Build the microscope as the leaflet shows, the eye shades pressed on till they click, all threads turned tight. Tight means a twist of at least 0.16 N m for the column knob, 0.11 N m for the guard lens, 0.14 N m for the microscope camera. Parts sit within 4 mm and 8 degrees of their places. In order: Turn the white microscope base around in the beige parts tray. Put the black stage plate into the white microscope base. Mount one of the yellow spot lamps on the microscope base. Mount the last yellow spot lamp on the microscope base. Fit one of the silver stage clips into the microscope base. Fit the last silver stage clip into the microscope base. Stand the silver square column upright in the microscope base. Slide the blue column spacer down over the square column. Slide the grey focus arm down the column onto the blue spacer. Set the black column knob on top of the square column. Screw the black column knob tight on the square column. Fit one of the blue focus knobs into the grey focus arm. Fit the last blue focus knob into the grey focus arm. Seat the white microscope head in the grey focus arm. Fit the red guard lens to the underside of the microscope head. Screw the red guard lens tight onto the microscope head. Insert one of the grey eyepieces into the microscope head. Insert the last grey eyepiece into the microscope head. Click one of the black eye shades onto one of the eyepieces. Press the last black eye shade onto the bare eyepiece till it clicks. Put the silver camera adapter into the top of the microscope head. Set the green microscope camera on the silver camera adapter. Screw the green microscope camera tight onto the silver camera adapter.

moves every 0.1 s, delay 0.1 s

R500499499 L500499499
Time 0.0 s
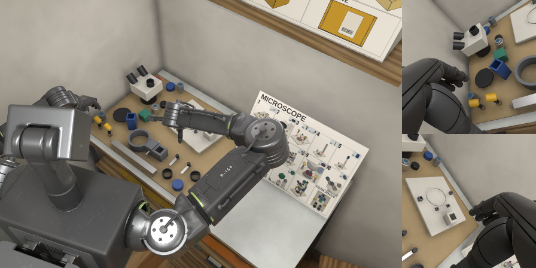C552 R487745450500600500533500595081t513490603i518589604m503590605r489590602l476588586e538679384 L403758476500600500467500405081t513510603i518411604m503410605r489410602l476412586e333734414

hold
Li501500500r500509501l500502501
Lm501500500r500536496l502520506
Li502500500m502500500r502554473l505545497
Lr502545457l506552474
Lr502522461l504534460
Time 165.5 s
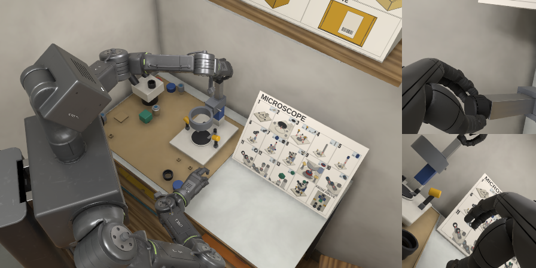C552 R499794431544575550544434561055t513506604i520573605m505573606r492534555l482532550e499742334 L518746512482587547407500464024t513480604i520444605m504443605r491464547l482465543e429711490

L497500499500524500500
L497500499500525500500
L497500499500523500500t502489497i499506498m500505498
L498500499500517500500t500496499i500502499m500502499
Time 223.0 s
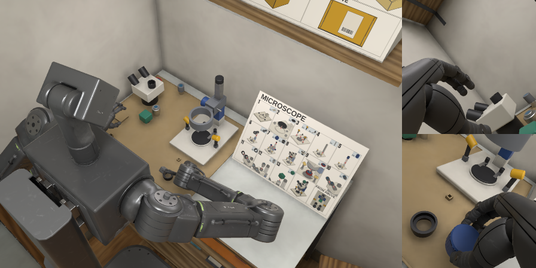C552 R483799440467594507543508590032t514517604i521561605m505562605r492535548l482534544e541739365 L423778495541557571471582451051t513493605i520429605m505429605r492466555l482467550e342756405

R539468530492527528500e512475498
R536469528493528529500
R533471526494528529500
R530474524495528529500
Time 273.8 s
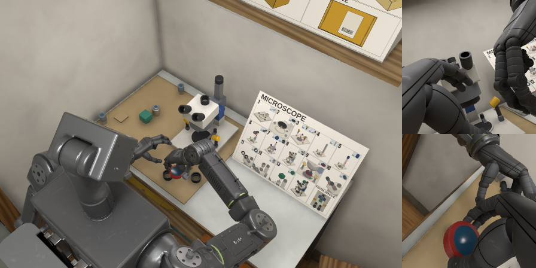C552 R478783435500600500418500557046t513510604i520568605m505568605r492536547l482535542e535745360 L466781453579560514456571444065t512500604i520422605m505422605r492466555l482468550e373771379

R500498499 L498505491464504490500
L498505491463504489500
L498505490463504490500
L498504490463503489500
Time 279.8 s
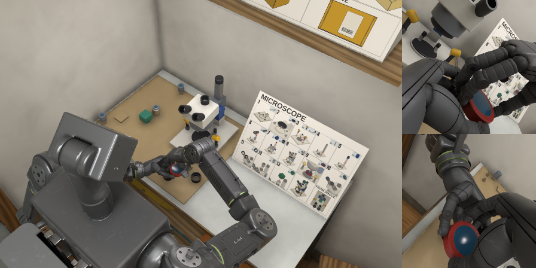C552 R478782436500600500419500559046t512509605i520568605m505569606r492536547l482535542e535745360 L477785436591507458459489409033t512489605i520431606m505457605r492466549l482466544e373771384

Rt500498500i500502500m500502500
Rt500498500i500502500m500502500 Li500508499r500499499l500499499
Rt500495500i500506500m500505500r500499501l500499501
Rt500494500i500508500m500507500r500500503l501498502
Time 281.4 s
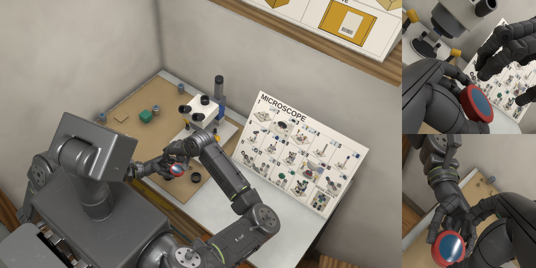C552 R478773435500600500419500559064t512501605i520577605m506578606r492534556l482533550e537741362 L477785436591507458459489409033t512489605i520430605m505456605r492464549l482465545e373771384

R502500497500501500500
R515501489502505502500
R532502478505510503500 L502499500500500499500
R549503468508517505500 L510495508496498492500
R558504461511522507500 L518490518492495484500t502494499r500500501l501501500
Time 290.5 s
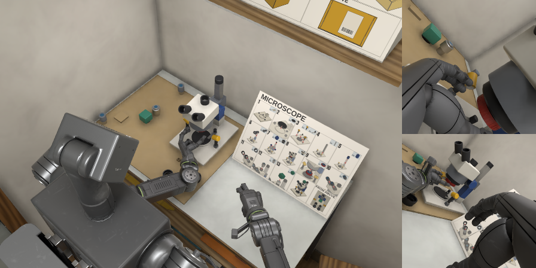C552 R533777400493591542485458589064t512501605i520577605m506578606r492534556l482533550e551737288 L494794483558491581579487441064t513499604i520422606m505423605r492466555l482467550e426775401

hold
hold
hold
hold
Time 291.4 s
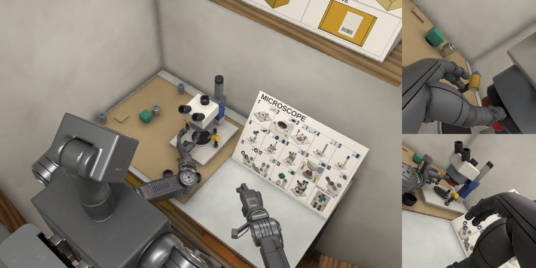C552 R533777400493591542485458589064t512501605i520577605m506578606r492534556l482533550e551737288 L493794482558490581579487441058t546477602i521404600m505409605r491466572l483468557e424776400

Lt485456471i501490493m499483490r496435491l486437498
Lt486480487i500495495m499493494l495461486
Lt495498500i497506506m499503502r500491493l500488492
Lt498512508i492530519m499531515r501514508l500504503
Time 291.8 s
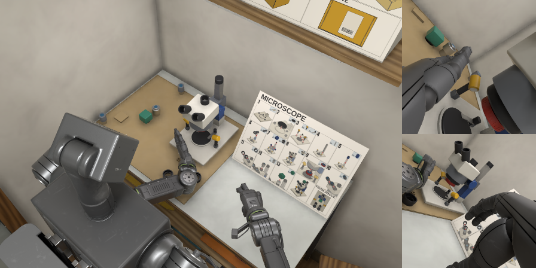C552 R533777400493591542485458589064t512501605i520577605m506578606r492534556l482533550e551737288 L493794482558490581579487441023t550415563i522383586m504376591r485385588l466402576e424776400

Lt491524511i492559523m500572504r503559511l505533513
Lt481534507i496567513m502579475r506581483l513561498
Lt472538497i499546503m502555458r505565462l514559473
Lt479527496r504528459l506536467
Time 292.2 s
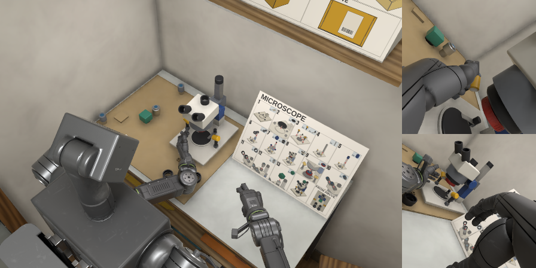C552 R533777400493591542485458589064t512501605i520577605m506578606r492534556l482533550e551737288 L493794482558490581579487441000t540435574i514434608m503444597r488438598l475431587e424776400

Lt488515495l503509476
Lt495506497i500503499m500501496l503500491
L498499501500500501500t497503497i500505498r500500497l501500495
L494497506499501506500e492500506
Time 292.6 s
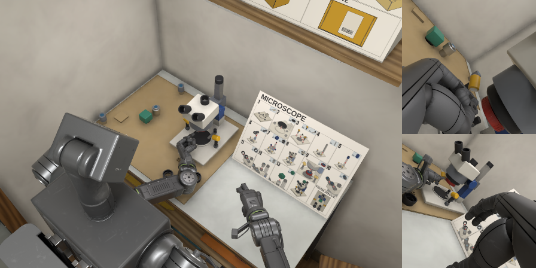C552 R533777400493591542485458589064t512501605i520577605m506578606r492534556l482533550e551737288 L493794482558490581579487441000t519461569i514455606m505463563r492466557l480467553e424776400

L489495512498503512500t499501499i501504499
L487495515498504515500i500503499
L488495517498503514500
L499496528499502509500i500499500
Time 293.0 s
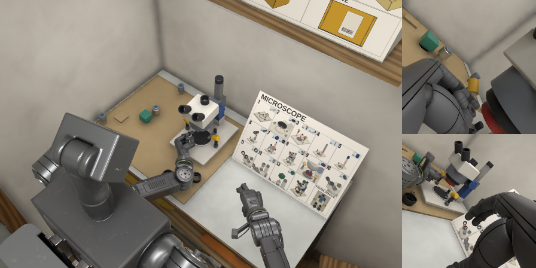C552 R533777400493591542485458589064t512501605i520577605m506578606r492534556l482533550e551737288 L490793485561498579579494439000t518463567i515460604m505464563r492466555l481467550e420777401

L509497537499501504500i500498501
L514498529
L512499510
L506499491
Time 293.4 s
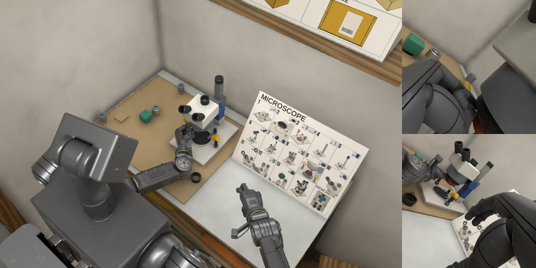C552 R533777400493591542485458589064t512501605i520577605m506578606r492534556l482533550e551737288 L492793495562504578578500437000t518463567i515459605m505464563r492466555l481467550e424774408

L501499482
L501500478
L504500478i500504499
L512500480
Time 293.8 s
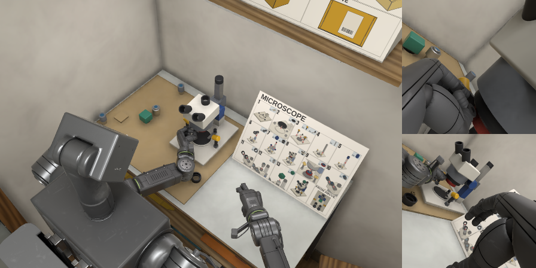C552 R533777400493591542485458589064t512501605i520577605m506578606r492534556l482533550e551737288 L493793491562504578578500438000t518463567i514455606m505464563r492466555l481467550e424775405

L517499484
L516500484
L510500487
L490501499i501510497e486504499
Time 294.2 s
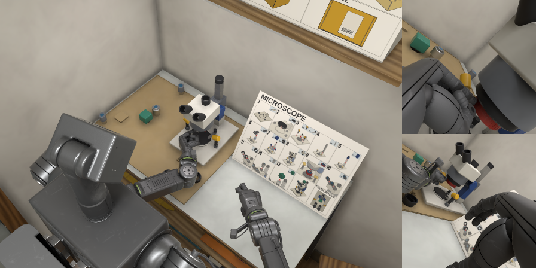C552 R532777400493591542485458589064t512501605i520577605m506578606r492534556l482533550e551737289 L496793485562504579579500438000t518463567i513451607m505464563r492466555l481467550e426775402

L471500516i501509497e473504507
L473499533i500503499
L491497541i500499500
L507498529i500499500
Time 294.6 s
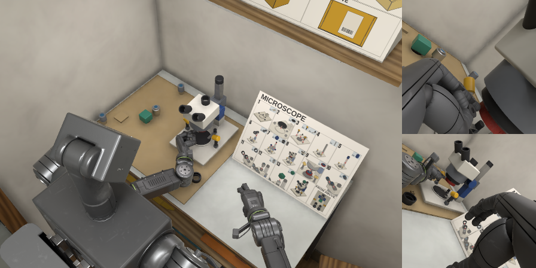C552 R533777400493591542485458589064t512501605i520577605m506578606r492534556l482533550e551737288 L491793488563504578578500437000t518463568i515463603m505464563r492466555l481467550e420776403

L512499510i500499500
L507500491
L502499481i500498501
L502500478i499498501
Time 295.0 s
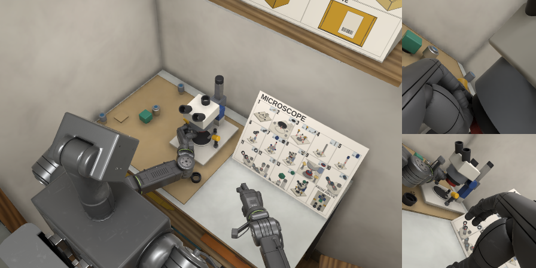C552 R533777400493591542485458589064t512501605i520577605m506578606r492534556l482533550e551737288 L493793495562504578578500438000t518463567i515461604m505464563r492466555l481467550e425774408

L505500477
L512500480i500502499
L517500483
L516500485
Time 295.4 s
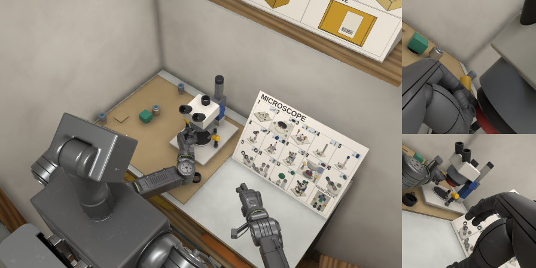C552 R532777400493591542485458589064t512501605i520577605m506578606r492534556l482533550e551737288 L494793488562504578578500438000t518463567i514455606m505464563r492466555l481467550e424776403

L510500487i501505499
L490500500i501506498
L470500515i500502499e472504505
L472499532i499500500e482499518
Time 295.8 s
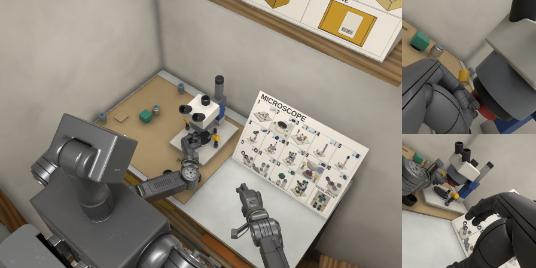C552 R533777400493591542485458589064t512501605i520577605m506578606r492534556l482533550e551737288 L497793484562504578578500438000t518463567i515461604m505464563r492466555l481467550e426776401

L490497541i500499500e504491528
L507498530i500499500
L512499510i500499500
L508500490i500501500
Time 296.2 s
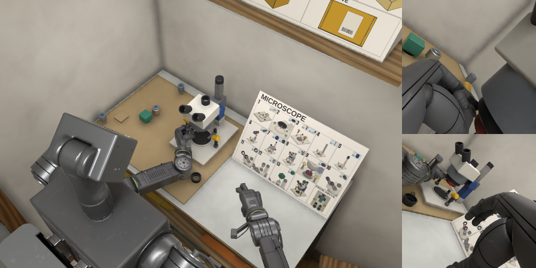C552 R532777400493591542485458589064t512501605i520577605m506578606r492534556l482533550e551737288 L492793495563503578578500437000t518463567i515461604m505464563r492466555l481467550e423774408

L502499481i500501500
L501499478i500502500
L504500478i500502500
L511500481
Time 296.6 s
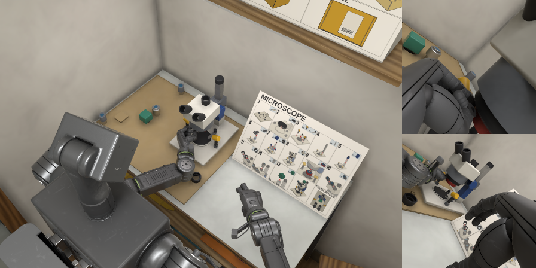C552 R533777400493591542485458589064t512501605i520577605m506578606r492534556l482533550e551737288 L493793491562504578578500438000t518463567i514456606m505464563r492466555l481467550e424775405

L517499484i501505499
L516499484i501506498
L509500486
L489500499i502510497
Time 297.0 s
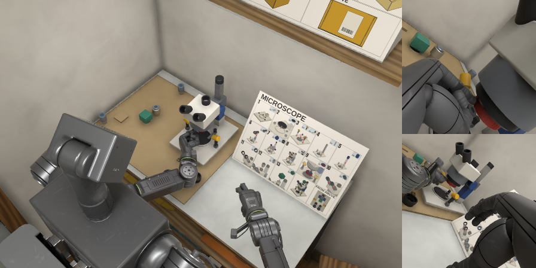C552 R532777400493591542485458589064t512501605i520577605m506578606r492534556l482533550e551737289 L496793485562504579579500438000t518463567i513451607m505464563r492466555l481467550e426775402

L469500512i501507498e471505504
L466499514i500501500
L477498508i500499500
Li500498501
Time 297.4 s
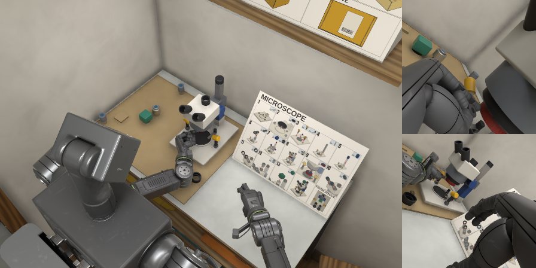C552 R533777400493591542485458589064t512501605i520577605m506578606r492534556l482533550e551737288 L491793487563504578578500437000t518463568i515463604m505464563r492466555l481467550e419777402

hold
hold
L508499518500501500500i499498501
L515498533500502500500
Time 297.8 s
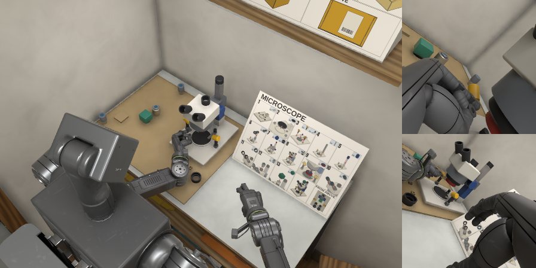C552 R533777400493591542485458589064t512501605i520577605m506578606r492534556l482533550e551737288 L489793487563504578578500437000t518463567i515461604m505464563r492466555l481467550e418777402

L517498529
L513499510
L506500491
L502500482
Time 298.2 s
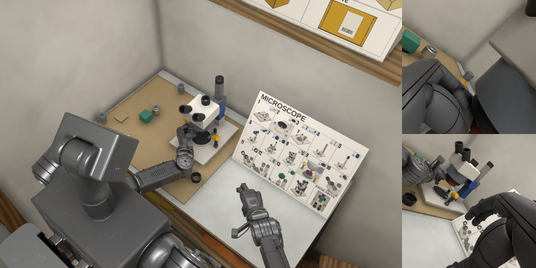C552 R533777400493591541485458589064t512501605i520577605m506578606r492534556l482533550e551737288 L493793495564504577577500436000t518463567i515461604m505464563r492466555l481467550e424774408

L502500479
L505500478
L512500480
L517500483
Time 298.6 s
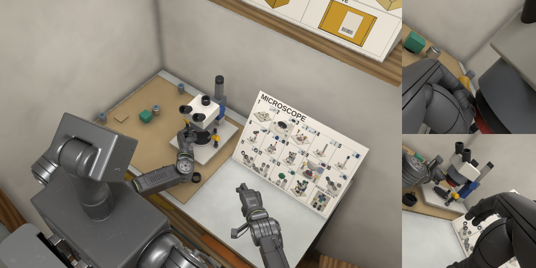C552 R532777400493591542485458589064t512501605i520577605m506578606r492534556l482533550e551737288 L494793490564504577577500436000t518463567i514455606m505464563r492466555l481467550e423775404

L517500484i501506498
L510500486
L491500499i502512497
L471500516i501503499e473504507
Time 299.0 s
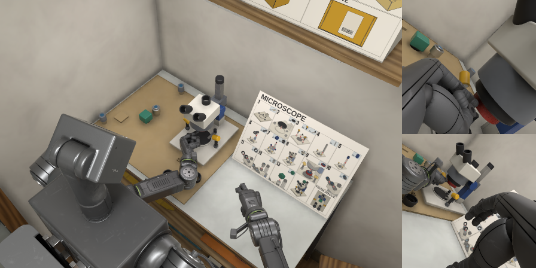C552 R532777400493591542485458589064t512501605i520577605m506578606r492534556l482533550e551738289 L497793483563504577577500436000t518463567i514460605m505464563r492466555l481467550e425776401

L473499533i500499500
L491498541i499497501
L508498530i499497501
L512499510i500499501
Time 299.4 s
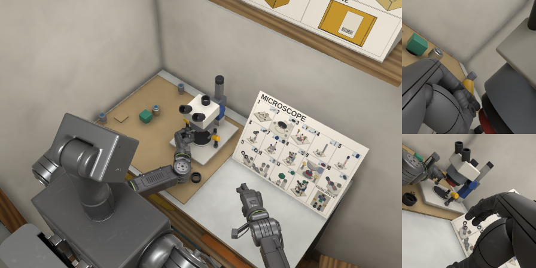C552 R533777400493591542485458589064t512501605i520577605m506578606r492534556l482533550e551738288 L491793492564504577577500436000t518463567i515462604m505464563r492466555l481467550e421776406

L507499491i500499500
L502499481
L502500478
L505500477
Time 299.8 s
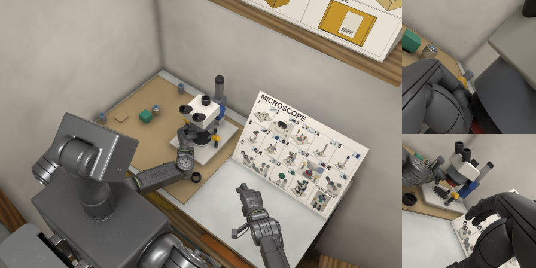C552 R533777400493591542485458589064t512501605i520577605m506578606r492534556l482533550e551738288 L494793493564504577577500436000t518463567i514457605m505464563r492466555l481467550e424775407

L512500480i500504499
L518499483
L517500484i501505498
L511500486i501507498
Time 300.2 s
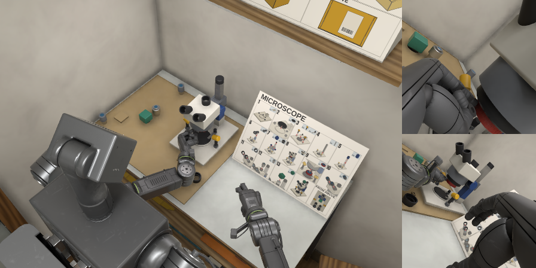C552 R532777400493591542485458589064t512501605i520577605m506578606r492534556l482533550e551738289 L495793486563504577577500437000t518463567i513453606m505464563r492466555l481467550e424776403

L491501499i502513496
L473501516i502513496e474503507
L475500533i501504499
L491497541i500499500
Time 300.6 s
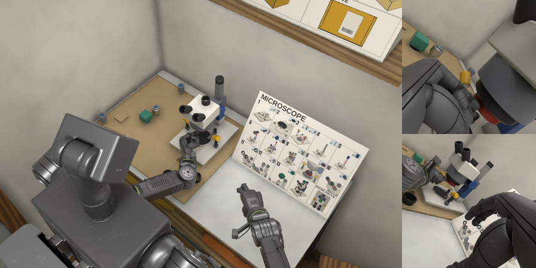C552 R533777400493591542485458589064t512501605i520577605m506578606r492534556l482533550e551738288 L495793485564504577577500436000t518463567i515462604m505464563r492466555l481467550e422777402

L507497529i499497501
L512498509
L507500490i500499501
L502500482i500499500
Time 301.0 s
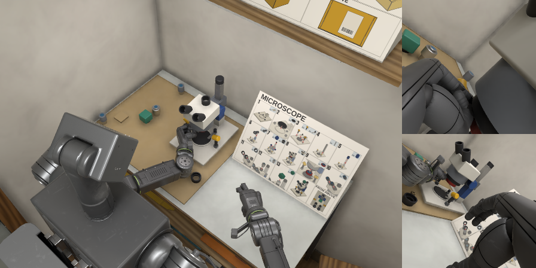C552 R533777400493591542485458589064t512501605i520577605m506578606r492534556l482533550e551737288 L493793496564504577577500436000t518463567i515462604m505464563r492466555l481467550e424774408

L502500479i500501500
L505500478i500502500
L511500480i501507498
L516500483
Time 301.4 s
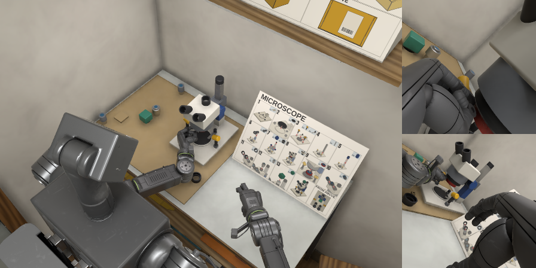C552 R533777400493591542485458589064t512501605i520577605m506578606r492534556l482533550e551737288 L494793490564504577577500436000t518463567i513453607m505464563r492466555l481467550e423775405

L516500483
L510500485i502511497
L491500498
L472500516i501509497e474503507
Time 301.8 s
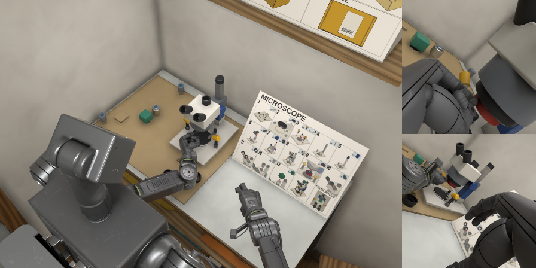C552 R532777400493591542485458589064t512501605i520577605m506578606r492534556l482533550e551738289 L497793483563504577577500437000t518463567i514456606m505464563r492466555l481467550e425776401

L474499533i500501500
L491497541i500499500
L508498530
L512499510
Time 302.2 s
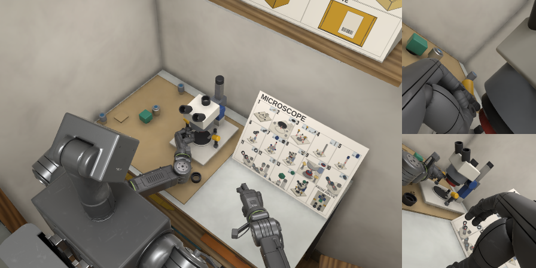C552 R533777400493591542485458589064t512501605i520577605m506578606r492534556l482533550e551737288 L491793492564504577577500436000t518463567i515463604m505464563r492466555l481467550e421775406

L507500490
L502499481
L502500478i499500500
L506500477i499500500
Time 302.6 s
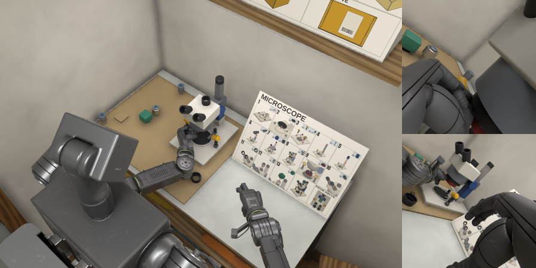C552 R533777400493591542485458589064t512501605i520577605m506578606r492534556l482533550e551737288 L494793493564504577577500436000t518463567i515459605m505464563r492466555l481467550e424775407

L513500479
L518499483i500503499
L516500484i500504499
L510500486i501508498
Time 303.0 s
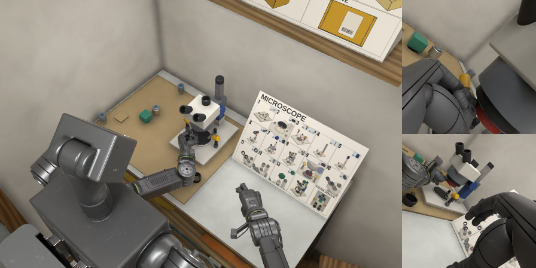C552 R532777400493591542485458589064t512501605i520577605m506578606r492534556l482533550e551737289 L495793486563504577577500437000t518463567i513452607m505464563r492466555l481467550e424776403

L491501499i501510497
L472500513i502510497e472504505
L467500515
Li500501500
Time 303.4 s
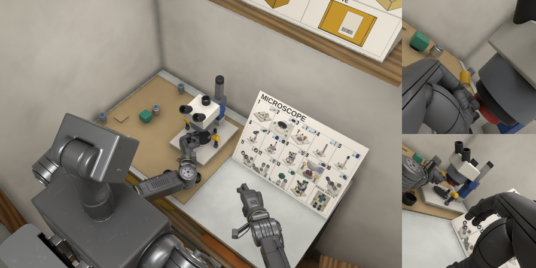C552 R534777400493591542485458589064t512501605i520577605m506578606r492534556l482533550e551738288 L495793485564504577577500436000t518463567i515461604m505464563r492466555l481467550e422776401

Li499498501
hold
hold
hold
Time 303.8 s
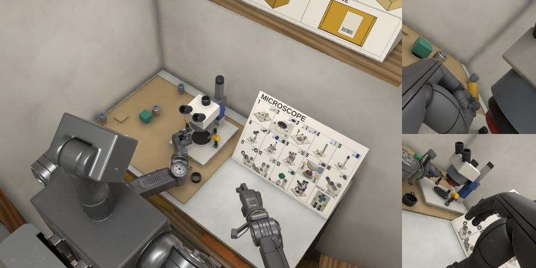C552 R533777400493591542485458589064t512501605i520577605m506578606r492534556l482533550e551737288 L489793487564504577577500436000t518463567i515461604m505464563r492466555l481467550e417777403

hold
L506499518
L513498532
L517498528
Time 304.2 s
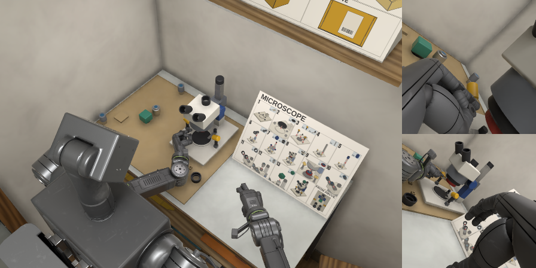C552 R533777400493591542485458589064t512501605i520577605m506578606r492534556l482533550e551737288 L490793488564504577577500436000t518463567i515461604m505464563r492466555l481467550e418777403

L513499510
L506499491
L501499482i500499500
L502500479
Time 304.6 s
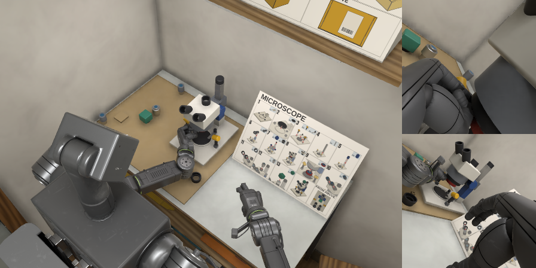C552 R533777400493591542485458589064t512501605i520577605m506578606r492534556l482533550e551737288 L494793494564504577577500436000t518463567i514458605m505464563r492466555l481467550e424774408

L505500478
L512500480
L518499483i501505499
L517500484
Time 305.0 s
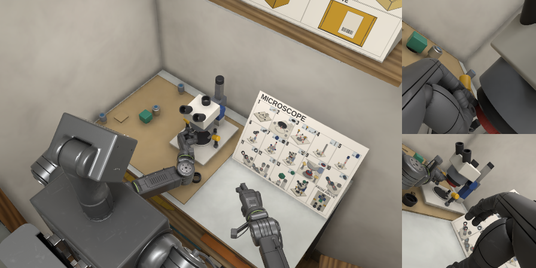C552 R532777400493591542485458589064t512501605i520577605m506578606r492534556l482533550e551737288 L494793487563504577577500437000t518463567i514456606m505464563r492466555l481467550e423776403

L511500487i501507498
L491500500i502513496
L472500517i501511496e474503507
L474499533i500501500
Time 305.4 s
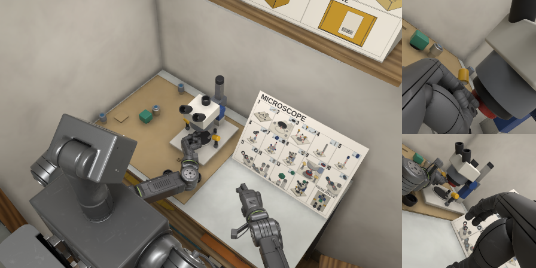C552 R533777400493591542485458589064t512501605i520577605m506578606r492534556l482533550e551738288 L498793483564504577577500436000t518463567i515460604m505464563r492466555l481467550e425776401

L491497541i500499501
L507498529i499497501
L512499510i500498501
L507500491i500499500
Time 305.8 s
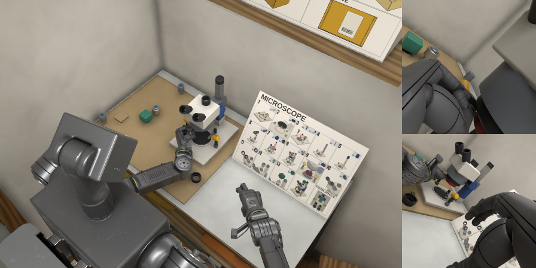C552 R533777400493591542485458589064t512501605i520577605m506578606r492534556l482533550e551737288 L493793495564504577577500436000t518463567i515462604m505464563r492466555l481467550e423774408

L502499482i500498501
L502500478
L505500477i500503499
L512500479i500504499
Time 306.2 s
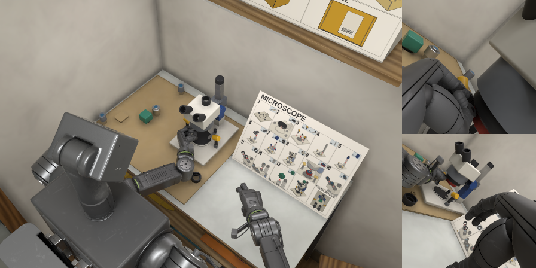C552 R533777400493591542485458589064t512501605i520577605m506578606r492534556l482533550e551737288 L494793491564504577577500436000t518463567i514455606m505464563r492466555l481467550e423775406

L517499483
L517500484i501507498
L510500486i502511497
L491501499i502515496e485504499
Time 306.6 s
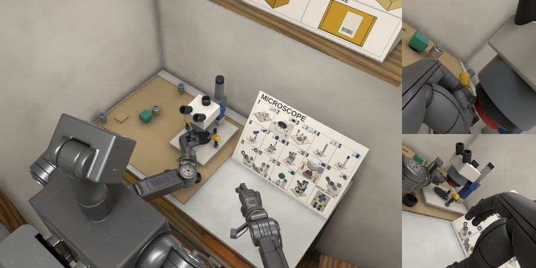C552 R532777400493591542485458589064t512501605i520577605m506578606r492534556l482533550e551737289 L496793485563504578578500437000t518463567i513449607m505464563r492466555l481467550e425776402

L473500516i502515496e474504507
L475499533i500503499
L492497541i500499500
L508498529i500499500
